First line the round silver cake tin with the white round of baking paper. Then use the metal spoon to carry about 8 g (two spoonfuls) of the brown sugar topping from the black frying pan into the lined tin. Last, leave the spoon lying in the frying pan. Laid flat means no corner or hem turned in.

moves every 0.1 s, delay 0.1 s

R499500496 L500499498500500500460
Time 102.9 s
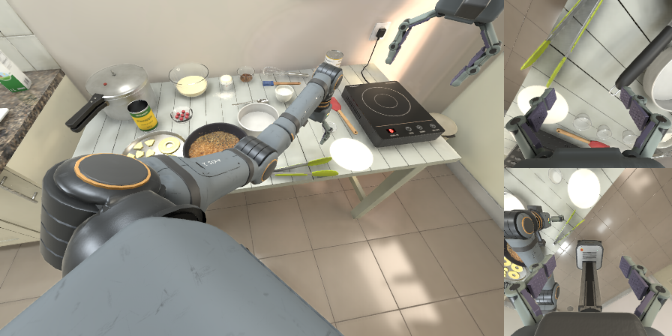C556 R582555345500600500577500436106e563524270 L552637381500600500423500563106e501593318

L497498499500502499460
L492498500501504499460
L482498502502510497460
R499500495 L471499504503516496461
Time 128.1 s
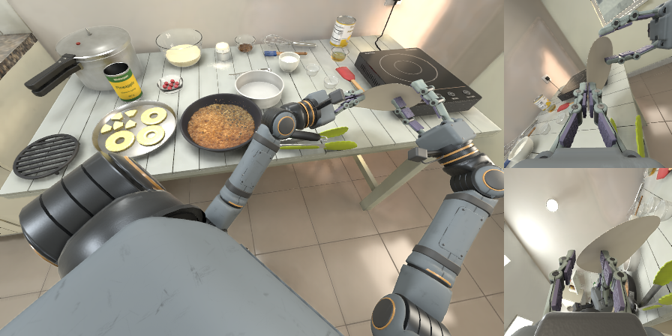C555 R593570351461474589489597523045e565607241 L567577362591500541534553422001e469620286

R516499460 L473487529514507505500
R513499467 L464483539518509506500
R509499476 L458480545520510508500
R505499485501500500500 L455478548521510508500
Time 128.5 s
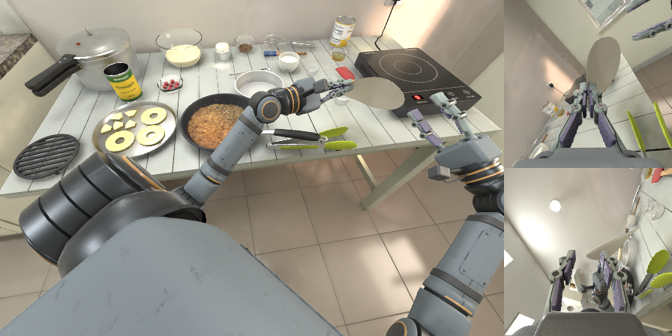C555 R598570340461474589489597523045e569610232 L559574371594500533525565428001e455615303

L454477549522510508500
R501499496 L453479550522510508500
L453483550522509507500
L452489550523507506500
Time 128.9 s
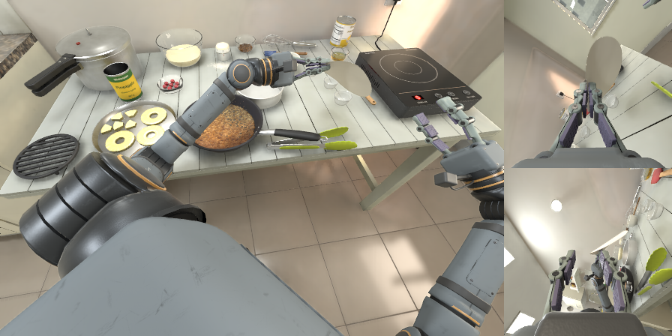C555 R599570337462474589489597524045e571611228 L546568387597502522511581443001e435598321

L452495550523506505500
L452503551524504505500
L451509551524502505500
L452514551524501504500
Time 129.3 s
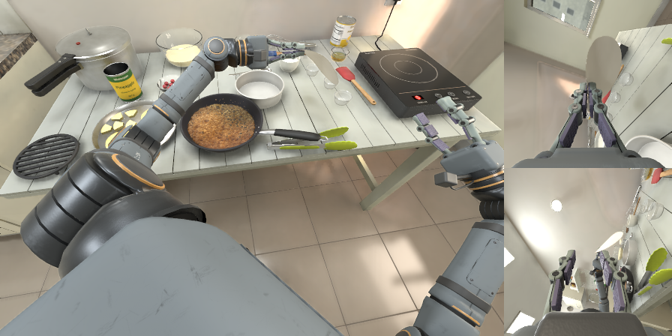C556 R599570337461474588489597524045e571611228 L531567403599504517503593464001e430588328

L453517549524501504500
L458517544521501503500
L464515538519501503500
L473512528514500503500
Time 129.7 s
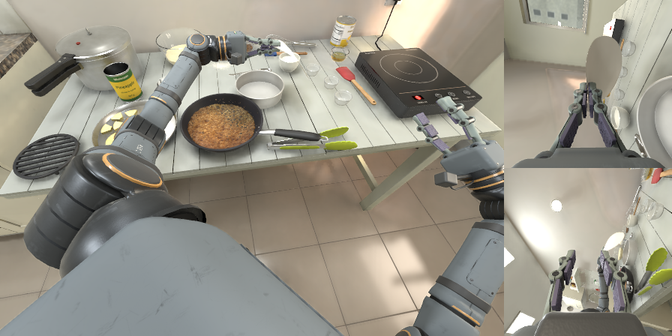C556 R599570337462474589489597524045e571611228 L516572419599503516499599488001e434584333

L482508519510500502500
L491505509506500502500
hold
L499500500
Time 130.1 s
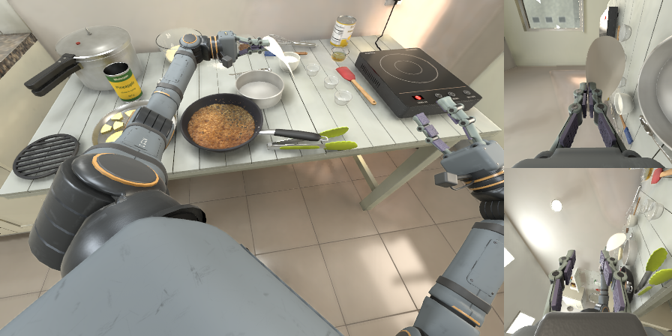C556 R599570337462474589489597524045e571611228 L510575426599503516497600499001e439581336

hold
hold
hold
hold
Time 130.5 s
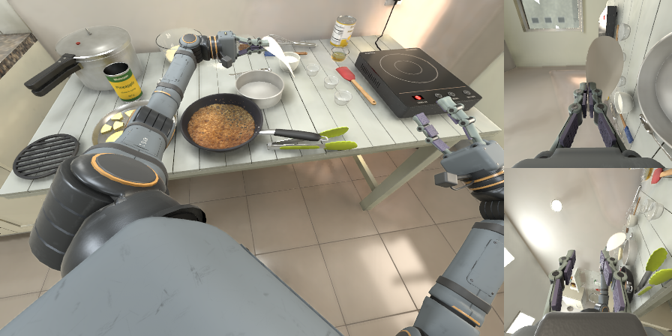C556 R599570337462474589489597524045e571611228 L510575426599503516497600499001e440581337

hold
L501498497
hold
L501498497
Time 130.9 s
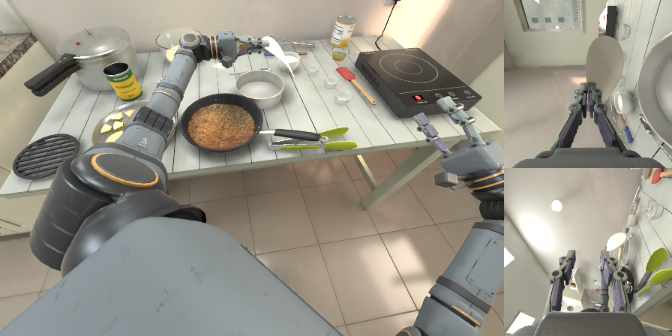C556 R599570337461474589489597524045e571611228 L510575426599503516497600499001e440581337

hold
hold
L499506497
L497515496500500501500
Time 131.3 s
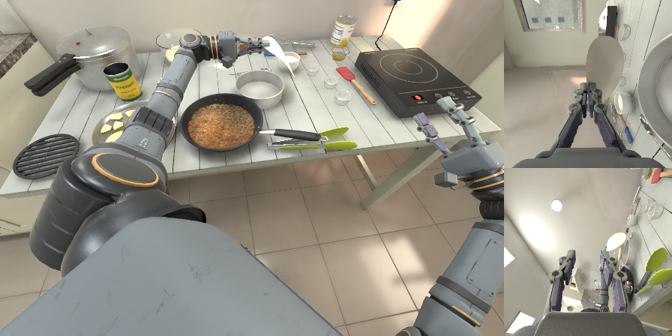C556 R599570337461474588489597524045e571611228 L510575426599503516497600499001e440581336

L493530494500500503500
L489541493499500504500
L483542492499500505500
L477538492499499506500
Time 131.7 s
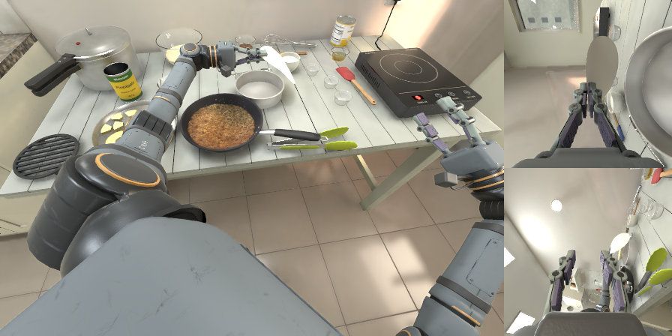C556 R599570337461474588489597524045e571611228 L508584425598506516494600499001e438583335

L473529492499500507500
L470523492499500507500
L469520492499500508500
L468519492499500508500
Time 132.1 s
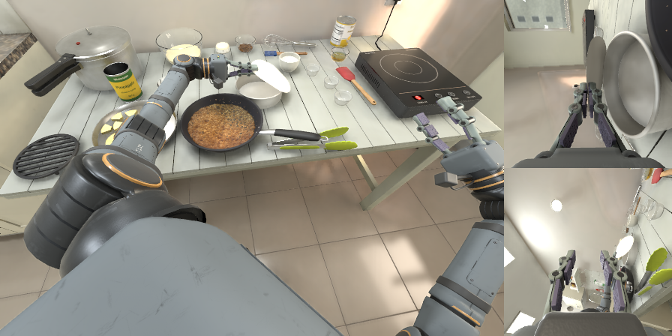C556 R599570337461474588489597524045e571611228 L500594423598513517487599498001e434584333

L469518492499500508500
L472517493499500509500
L477514494498500512500
L484510495497500515500
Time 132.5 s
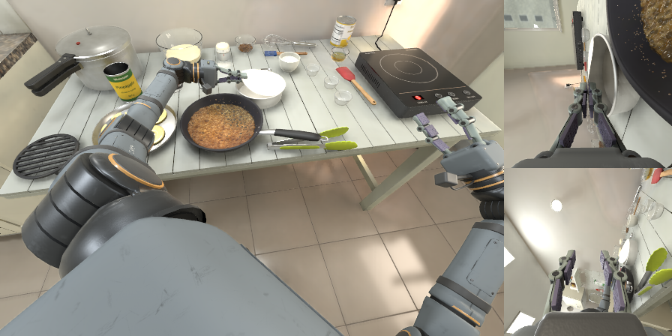C556 R599570337461474588489597524045e571611228 L491600421596522517479598496001e428582331

L492505497497500519500
L499501498496500523500
L504498499496500525500
L506498499495500526500
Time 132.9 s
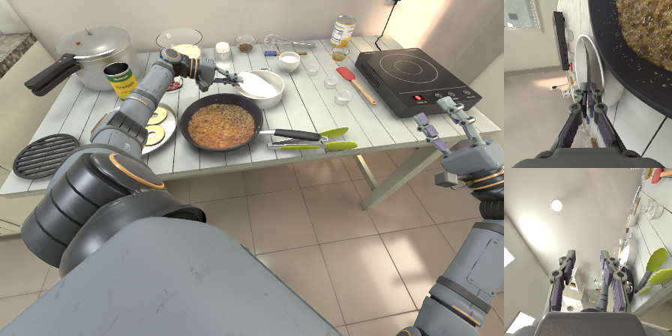C556 R599570337461474588489597524045e571611228 L488603421590541515460591493001e425579331

L505497500496500523500
L504497500497500518510
L502497500498500512500
hold
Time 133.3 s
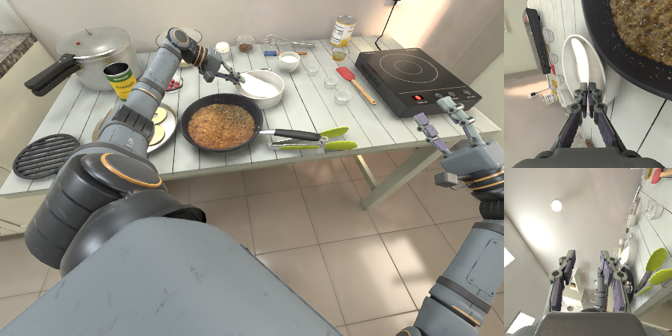C556 R599570337462474589489597524045e571611228 L490602421578561513440579490003e429578334

hold
hold
hold
L500498498
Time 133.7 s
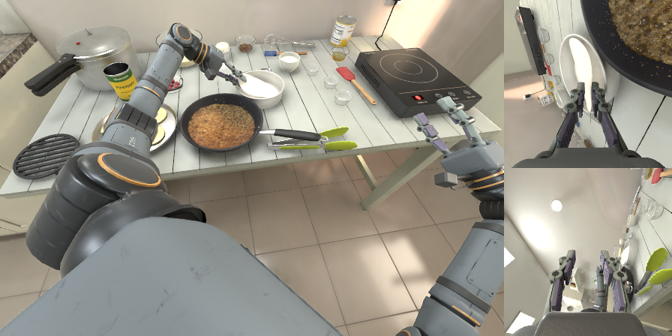C556 R599570337462474589489597524045e571611228 L490602421575564513437577489011e431578335

L497495497500500502500
L494490497500500505500
L488482496499500509500
L483476495498500512500
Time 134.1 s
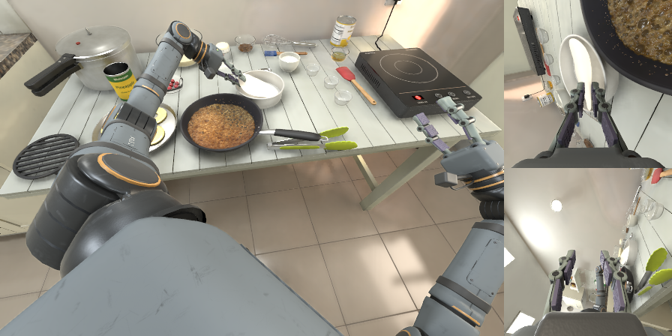C556 R599570337461474589489597524045e571611228 L489601421574566512435575489012e431577335

L483476495498500513500
L486480495498500511500
L491487496
hold
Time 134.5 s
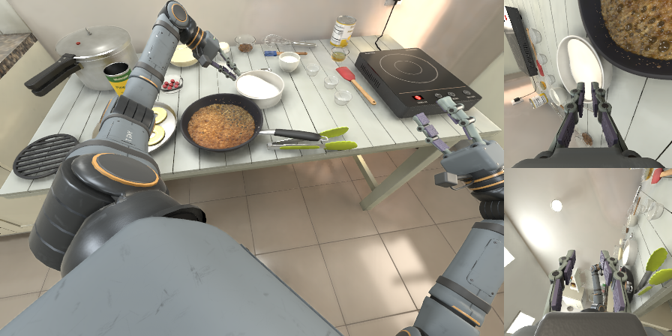C556 R599570337462474588489597524045e571611228 L484594420565575511426566488012e431574337

hold
hold
hold
L501499499499497501540
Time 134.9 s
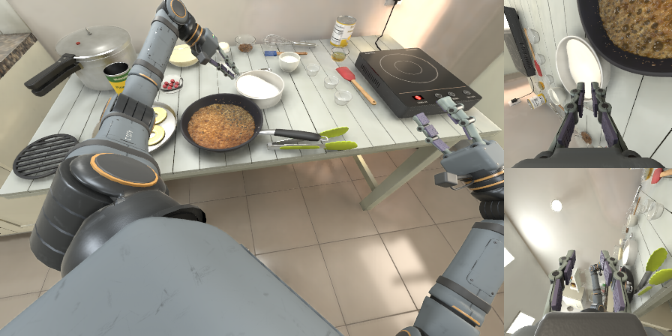C556 R599570337461474588489597524045e571611228 L483594420564576511425565487012e431573337

L502500499497495501540
L504501499494490502540
L505502500491485503540
L506502500489481504540
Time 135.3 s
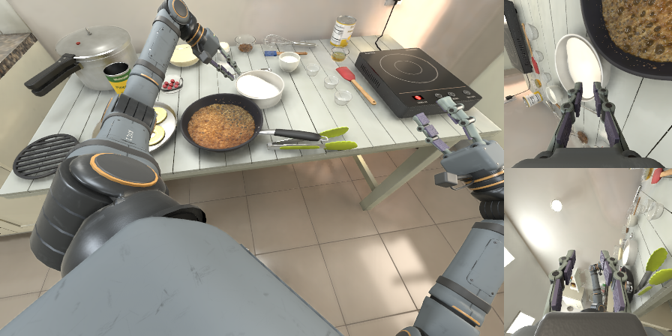C556 R599570337461474588489597524045e571611228 L484594420562578512425563480025e432573337

L507502500488479504540
L507503500488478504533
L507503501488478504500
L508503501487477504500
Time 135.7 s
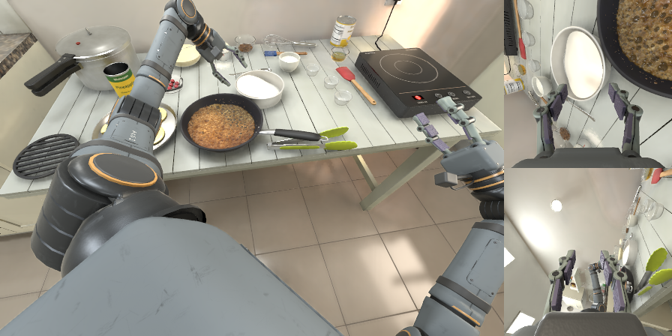C556 R599570337462474589489597524045e571611228 L486595421555582514429555456078e434574338

L508502501487477504500
L508503501487477504500
L508502501488478504500
L508503501487478504500
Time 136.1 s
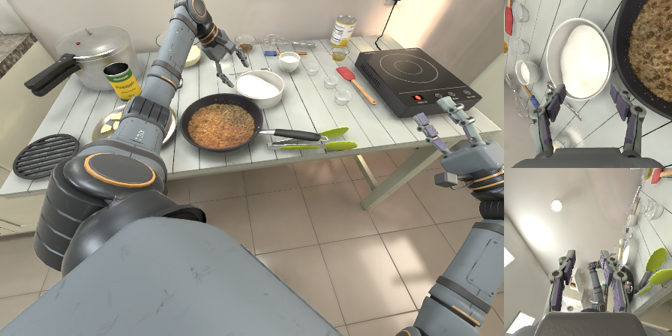C556 R599570337462474589489597524045e571611228 L488597421548586515441545433078e439576339

L507503501487478504500
L507503501487478505500
L507503501487478505500
L508503501488478505500
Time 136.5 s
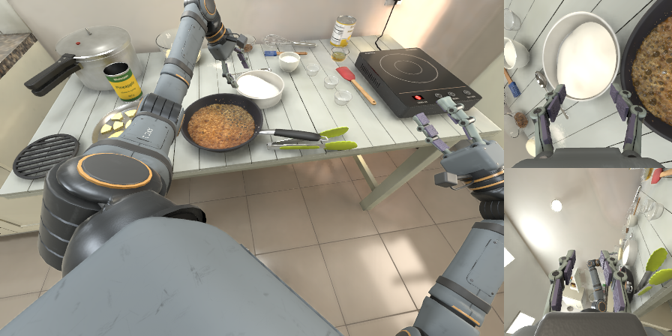C556 R599570337462474589489597524045e571611228 L490598422540591513457531415078e447575341

L508503501488477505500
L508503501488477504500
L508502501487477504500
L507502501487478504500
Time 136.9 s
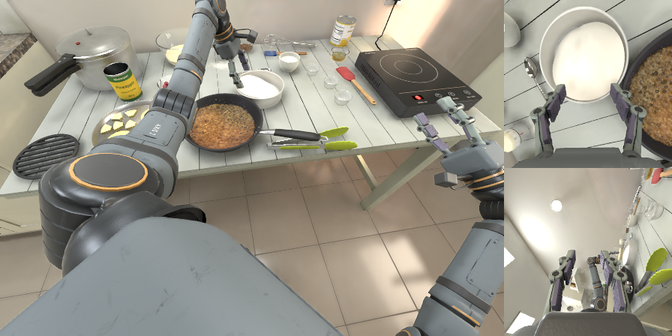C556 R599570337462474589489597524045e571611228 L493599423533594509478517404078e455573343

L507503501487478505500
L507508501489481504500
L507513501492484503500
L506520500495490502500
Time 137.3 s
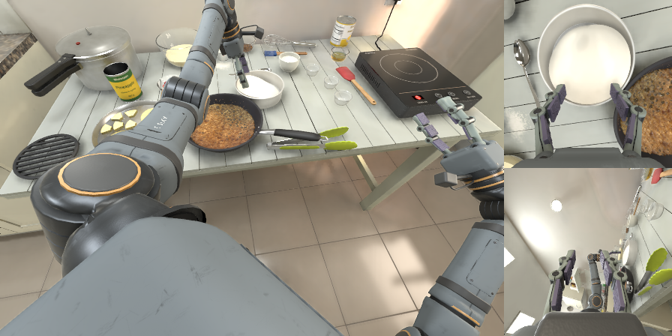C556 R599570337462474589489597524045e571611228 L495601424527596503500503400078e463568345

L504525499
L503526498
L502525498
L502523498
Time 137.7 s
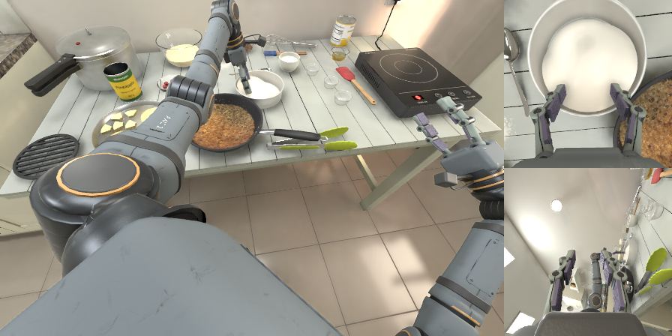C556 R599570337462474589489597524045e571611228 L496609424526597501506500400078e465567345

L502521498
L504516499
L505510498
L507502499
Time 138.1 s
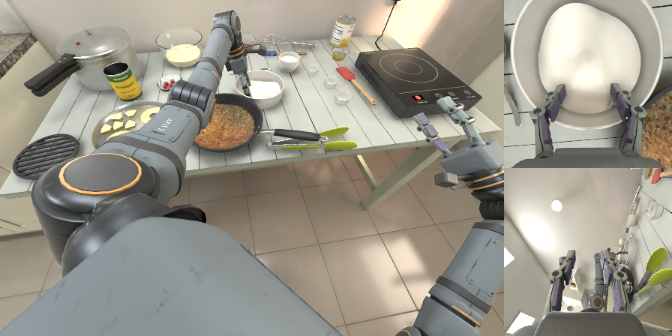C556 R599570337461474589489597524045e571611228 L497616425526597501506500400078e466569344

L507493498
L508481498
L507469499
L506466499
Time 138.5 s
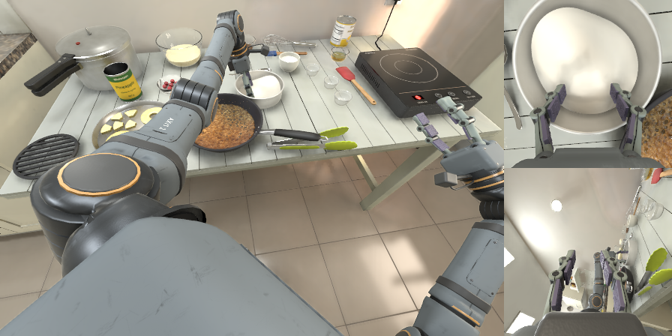C556 R599570337462474589489597524045e571611228 L499614425526597501506500400078e467568344

L504472498
L502483497
hold
L500496498
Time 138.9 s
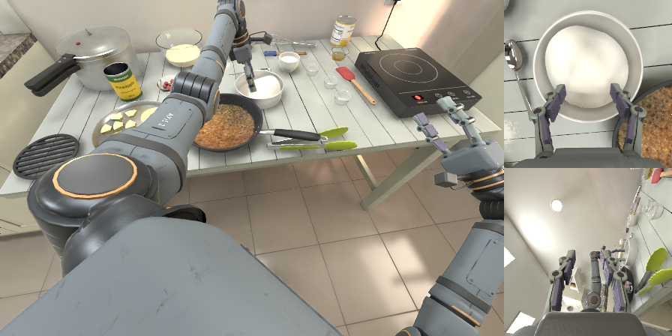C556 R599570337462474588489597524045e571611228 L501606425526597502506500400078e469565345

hold
hold
hold
L503499499500497500466
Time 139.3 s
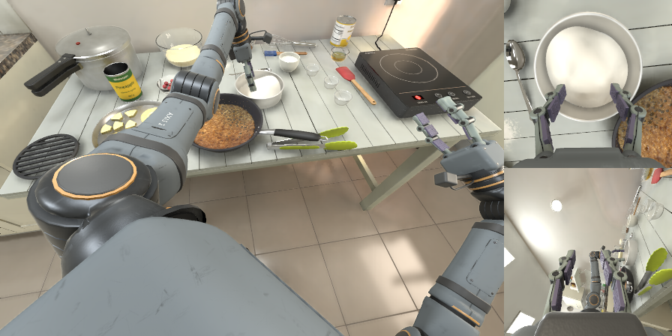C556 R599570337461474588489597524045e571611228 L501605425526597502506500400078e469564345

L506499500500494499500
L512499503501489498500
L517499506501484497500
L521499508502480496500
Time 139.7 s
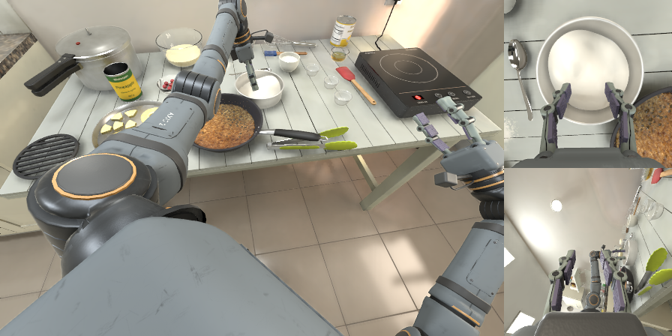C556 R599570337462474589489597524045e571611228 L503606426527596503513500401054e469564345

L523499510502477496500
L523501510502477495500
L522504509502479496500
L517509507501485497500
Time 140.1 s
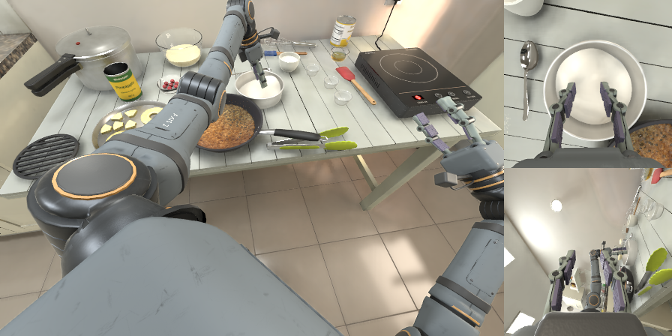C556 R599570337462474589489597524045e571611228 L510606429529595511536500407044e472565345

L512515504501490498500
L507519502
L504520500
L501514498
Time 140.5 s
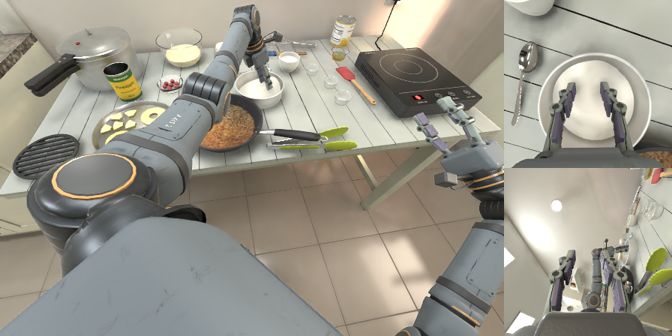C556 R599570337462474589489597524045e570611228 L514611431530594515546500411044e474565344

L500504494
L501489489
L502477484
L503474483
